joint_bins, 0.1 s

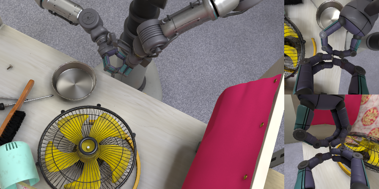R joints 56 40 97 122 -5 29 -35, 351 32 174, 59 79 -18, 81 -55 22, 0, tips 0 -6 84, 8 4 85, -8 5 85. L joints 131 15 41 102 -40 -39 43, 348 38 187, 7 -28 -96, -99 8 -10, 0, tips 0 7 84, 8 -5 85, -8 -1 83. Torso joints 291. Camera 778 126 913, -46 -2 -89, -33 93 15

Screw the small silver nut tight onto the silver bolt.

128 128 128 128 128 128 128 0 128 128 128 128 128 128 128 128 128 122 134 136 127 118 123 94 0 128 128 128 128 128 128 128 128 128 128
